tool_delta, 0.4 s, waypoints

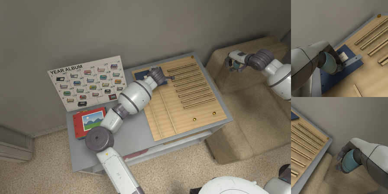R 535 907 658, 11 99 6, -30 -3 95, 13, tips 21 42 154, 30 75 154, 6 75 154. L 62 1037 646, 0 100 1, 16 1 -99, 0, tips 21 -49 154, 30 -65 154, 5 -69 156. Base. Camera 1080, 0 90 44, 100 0 0

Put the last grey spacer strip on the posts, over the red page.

R500500500500500500499t500500500i500501500m500500500 L473524461500500515500t501487496i500506497m500506497 B500500500
